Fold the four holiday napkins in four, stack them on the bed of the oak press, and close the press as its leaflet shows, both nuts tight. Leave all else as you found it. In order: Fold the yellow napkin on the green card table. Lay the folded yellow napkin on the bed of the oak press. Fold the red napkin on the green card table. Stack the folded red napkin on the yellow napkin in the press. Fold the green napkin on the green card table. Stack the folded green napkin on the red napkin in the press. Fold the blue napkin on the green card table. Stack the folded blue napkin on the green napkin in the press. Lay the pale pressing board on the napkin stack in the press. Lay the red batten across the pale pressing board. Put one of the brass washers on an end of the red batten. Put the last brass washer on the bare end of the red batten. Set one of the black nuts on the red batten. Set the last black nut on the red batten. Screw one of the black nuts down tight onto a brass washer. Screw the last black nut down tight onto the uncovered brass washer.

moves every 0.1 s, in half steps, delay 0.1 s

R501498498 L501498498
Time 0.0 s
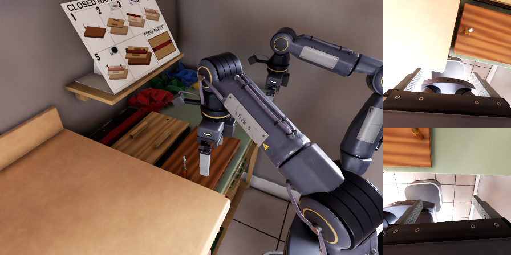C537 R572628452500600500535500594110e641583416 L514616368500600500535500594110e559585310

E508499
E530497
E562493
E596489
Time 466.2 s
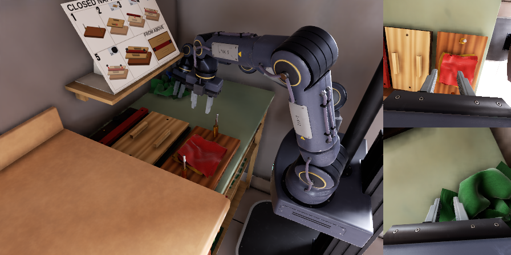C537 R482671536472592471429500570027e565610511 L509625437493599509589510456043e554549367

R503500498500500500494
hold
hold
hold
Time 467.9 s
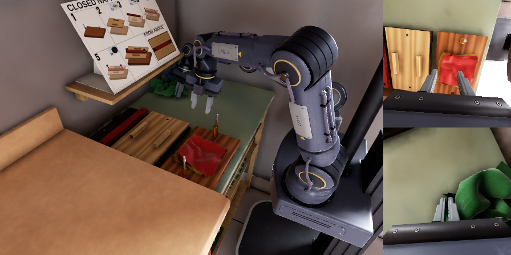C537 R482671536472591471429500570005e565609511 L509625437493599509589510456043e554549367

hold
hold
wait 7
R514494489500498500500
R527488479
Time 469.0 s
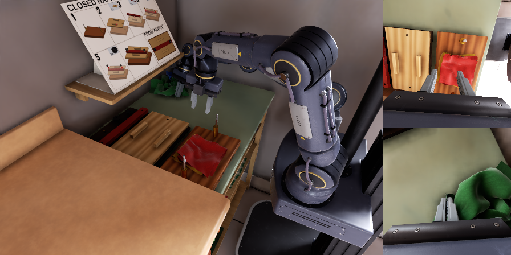C537 R482671536472591471429500570002e565609511 L509625437493599509589510456043e554549367

R533484474500496500500e518424484
R533482474500494500500
R533482474500494500500
R535484473503494500500
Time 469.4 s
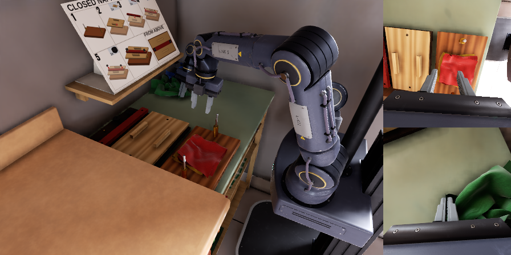C537 R488668531472591470427500568002e568594508 L509625437493599509589510456043e554549367

R547484463507488499500
R562486452514480499500
R570486446517474499500
R570486446519474498500
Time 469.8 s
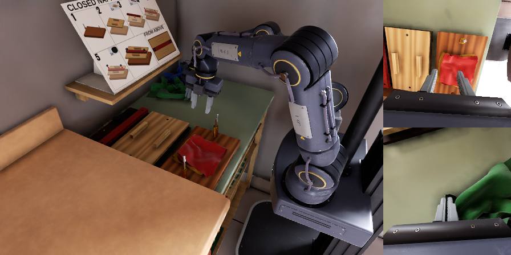C537 R497666524475593473421496561002e575579504 L509625437493599509589510456043e554549367

R568488450518474497500
R569488449518474497500
R571488448519474498500
R570486446517474499500
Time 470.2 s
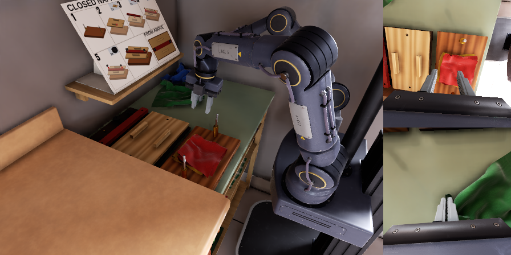C537 R512663513480596481411490544002e584565497 L509625437493599509589510456043e554549367

R570494446512476496500e536460465
R574504445508478491500
R579508442505478491500
R580508443505478491500
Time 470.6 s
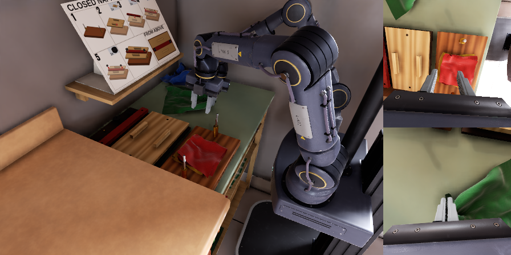C537 R526662502485598488404489527002e593555490 L509625437493599509589510456043e554549367

R577506443505478491500
R574506445505478491500
R576508444504478489500
R578508444504478489500
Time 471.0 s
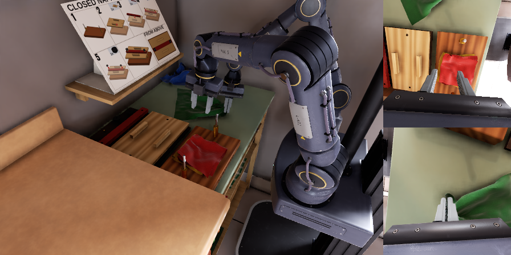C537 R543664490493599490401494511002e601550485 L509625437493599509589510456043e554549367

R578506444505478491500e528484474
R571506448504480492500
R544504466504486495500
hold
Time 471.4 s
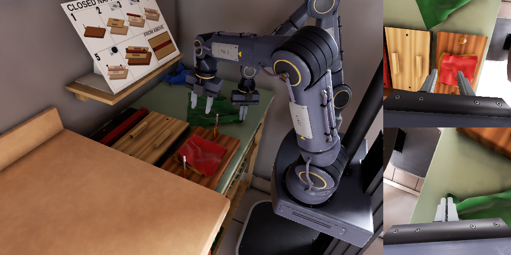C537 R558666479501600493400500495002e607546481 L509625437493599509589510456043e554549367

hold
R503498500
hold
R503500500500500500512
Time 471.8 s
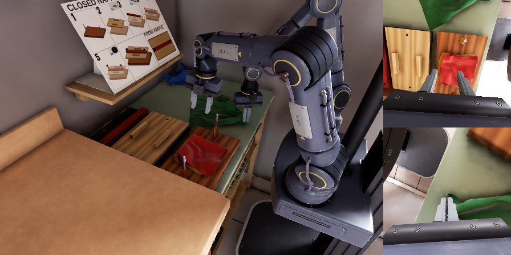C537 R560666477502600494400502492002e608546480 L509625437493599509589510456043e554549367

R500512500
R501520502500500500519
R503516500
R503504500501500502500
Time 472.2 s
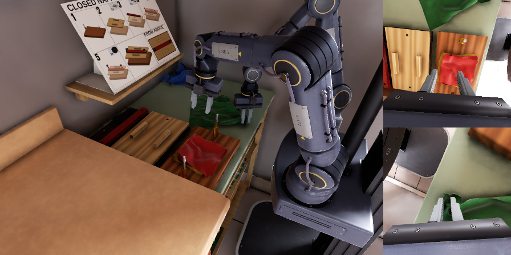C537 R560668477502600494400502492021e606547480 L509625437493599509589510456043e554549367

R502500499
R502500499500500500508
hold
R503498500500500500507
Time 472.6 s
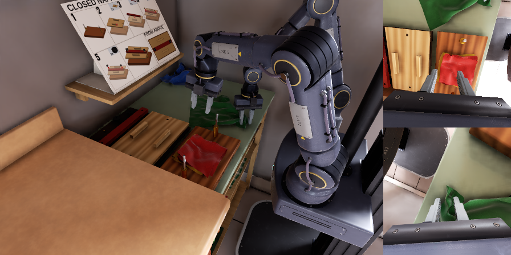C537 R560669477502600494400502492029e605547480 L509625437493599509589510456043e554549367

hold
R502496499
R500474500
R501450502
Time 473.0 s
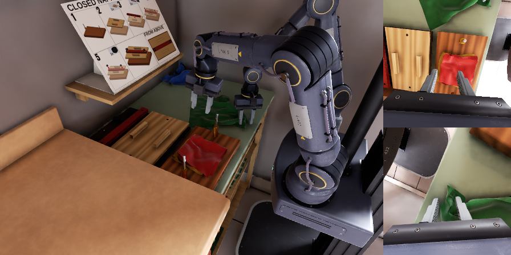C537 R561669477502600494400502492036e605547480 L509625437493599509589510456043e554549367

R502438503
R501442502
R500462503
R500486500
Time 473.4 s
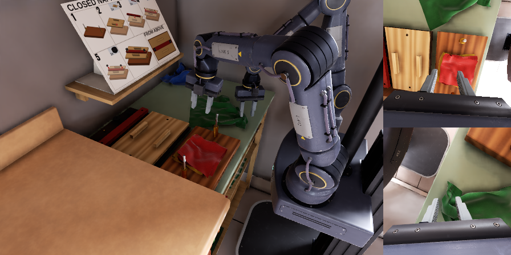C537 R560658478502600494400501492036e615544481 L509625437493599509589510456043e554549367

R502498499
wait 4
R502500499
hold
hold
hold
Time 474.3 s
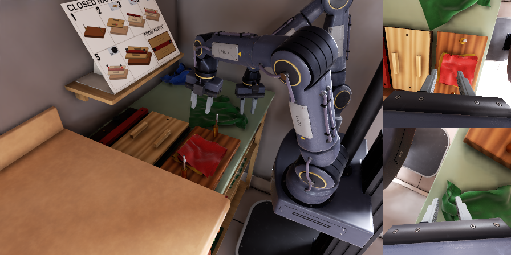C537 R560656478502600494400502492036e617544482 L509625437493599509589510456043e554549367

R482494529502494503500 L494504515
R464490558506488505503 L486508528
R453488574506486505500e476508508 L481512537498500501500
R454488571506486505500e475508507 L483510536
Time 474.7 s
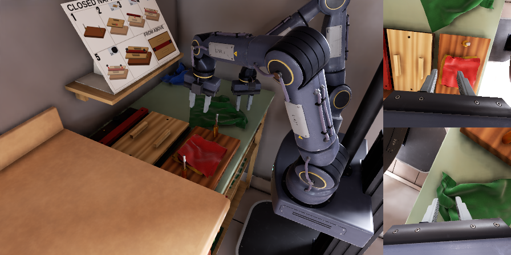C537 R555655486500600497401500487036e615545483 L507626441493599509589510456043e551550370

R454486571506488508500e476510511 L484510535
R457486571506488508500 L483510533
R457486571508486507500 L483510536
R455486570508486507503 L483510536498500501500
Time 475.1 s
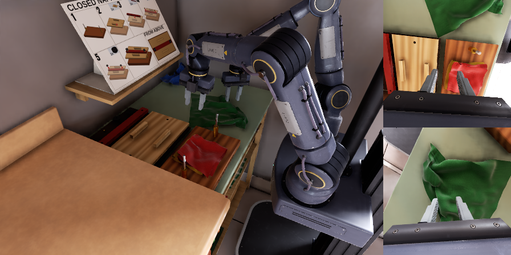C537 R546652501496600501403496478039e610547485 L503629448493599508589510456043e546552377

R454486568506488508500 L483510533
R453488570506488508500 L484514535
R445502563506486508500 L495532542498502501500
R436514557506486511500 L505550552497502500500
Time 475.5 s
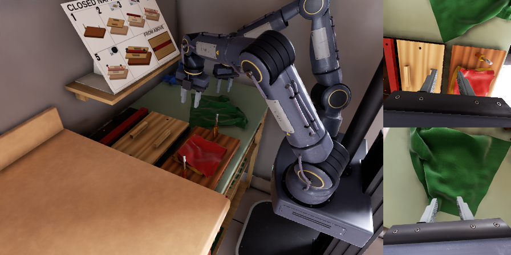C537 R535650516491599505405493468042e605550490 L499632456492599507589510456043e542556384

R430522554504486512500 L511560557496502498500
R430522554504486512500e447538523 L513560556
R431522551506488511500e448540525 L512560554499502498500
R429522552507488512500e452544530 L512560554498502497500
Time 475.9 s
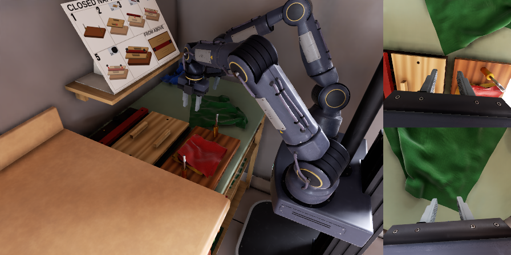C537 R521655527483598506410487458042e594557495 L501644468494600505589508454043e537562396

R428522553505486514500e456550534 L512562554
R435520547504486512500 L511558550497500500500
R461510528503492508500 L509534531
R487502510 L505510509
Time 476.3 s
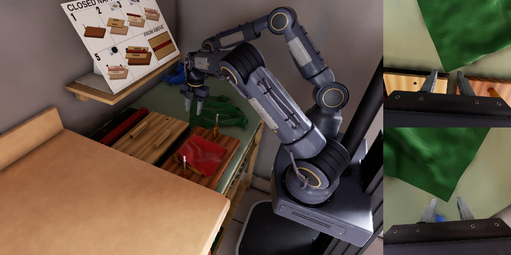C537 R506660538475596507416482449042e585567502 L503657479495600502588505453043e534571408

hold
hold
hold
hold
R498516501507494492500 L502520493498516497500
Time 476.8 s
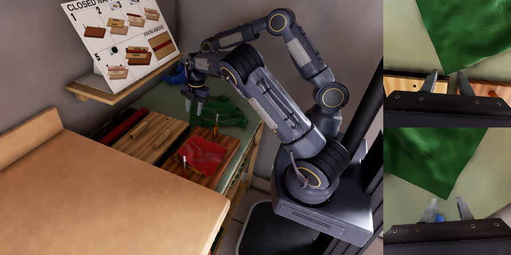C537 R506660538474596508416481449042e584568502 L503657479495600502588505453043e534572410

R495532504513486485500 L502544486496530495500
R494544505517482479500 L501558484497536492500
R495538506517484482500 L502552486498534494500
R500528503511490489500 L503538490498522497500
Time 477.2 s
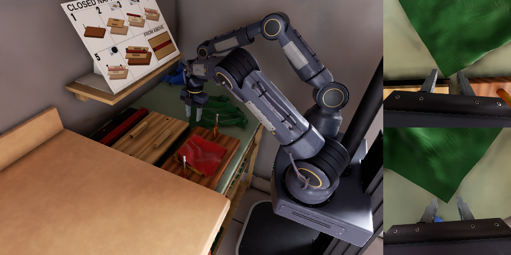C537 R505666539482597513419493442042e578572501 L503665478499600501579502439043e531576410

R500516500 L502520496
R502512499500500500500 L500512497500502500500
R502512499 L500510497
L502506499
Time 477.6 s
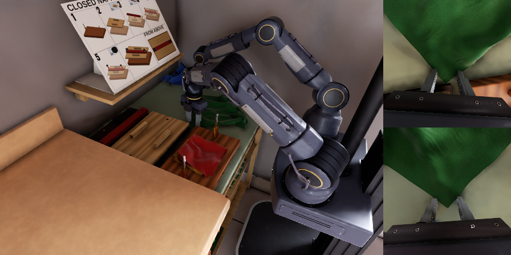C537 R504671540486598517422500438042e575576500 L503671477500600500572500431043e529579410

L502502499500500500497
R502502499 L502502499500500500509
hold
hold
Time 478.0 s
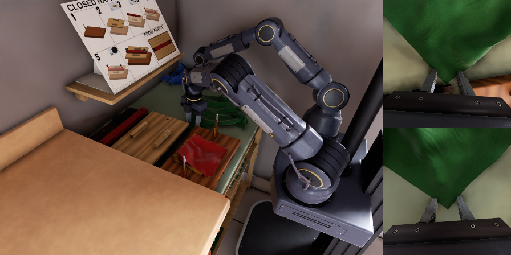C537 R504671540486598517422500438042e575576500 L503672477500600500572500431040e528579410

hold
hold
hold
R502502499500500500493 L502502499500500500493
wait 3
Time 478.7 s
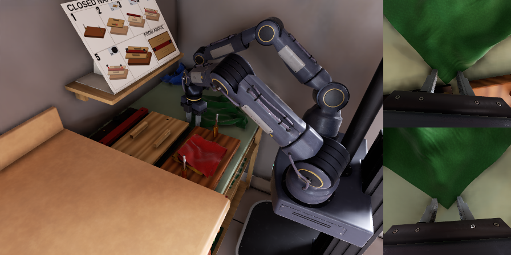C537 R504671540486598517422500438036e575576500 L503672477500600500572500431038e528579410

hold
hold
R502502499500500500494 L502502499500498500494
hold
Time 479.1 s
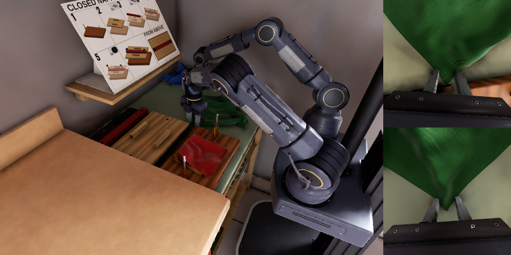C537 R504671540486598517422500438030e575576500 L503672477500600500572500431029e528579411

L502502496500500500500
hold
R503502498500500500494 L500502497500500500494
hold
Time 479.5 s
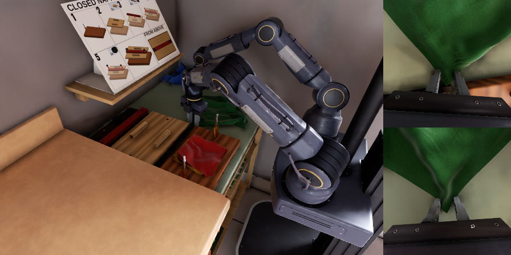C537 R504671540486598517422500438024e575576500 L503672477500600500572500431024e528579410

hold
hold
R502502499500500500494 L502502499500500500494
hold
hold
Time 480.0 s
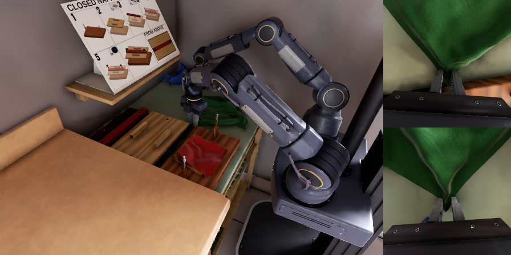C537 R504671540486598517422500438018e575576500 L503672477500600501572500431018e528579410

hold
R503502500500500500493 L502502496498500501494
hold
hold
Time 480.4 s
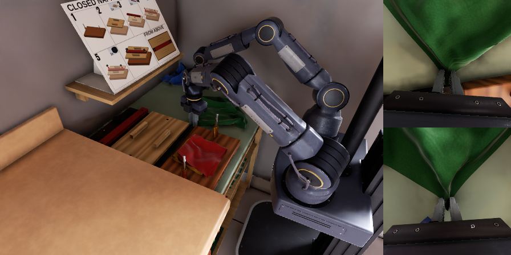C537 R504671540486598517422500438011e575576500 L503672477500600500572500431012e528579410

hold
R503502500500502500497 L500502497499500498496
R503502500500502500497
hold
L502502496500498500500
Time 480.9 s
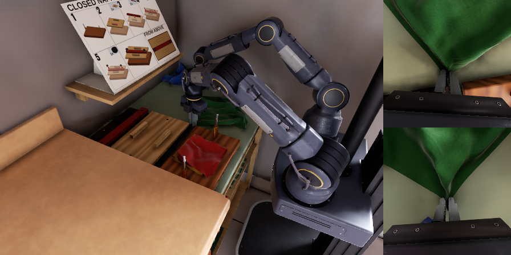C537 R504671540486598517421500438006e575576500 L503672477500600500572500431006e528579411

R502502499500500500495 L502502496500498500495
hold
hold
hold
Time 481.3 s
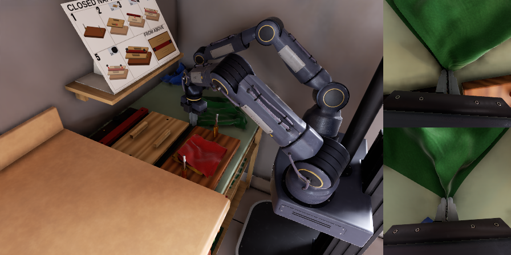C537 R504671540486598517421499438002e575576500 L503672477500600501573500431002e528579410

hold
hold
hold
L502500496
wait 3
R510488500500504500500 L504486499
R517474499498510501500 L510472503500498503500
R523462500500514503500 L511462504500496503500
R523462497500514503500 L512460506501496502500
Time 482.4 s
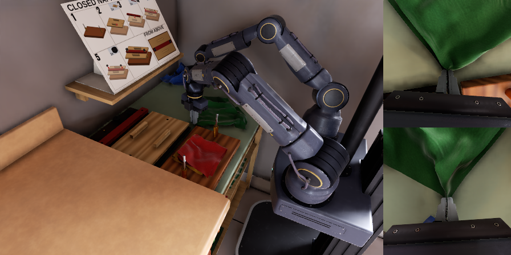C537 R506668540486598517419498442002e576574500 L504668477499600500573501432002e529577410

R520464497497514502500 L511462507501496502500
R523462497497514502500 L513462507501496502500
R543454500497520502500 L526454508501494502500
R563444499496528501500e542454483 L539444508502492503500
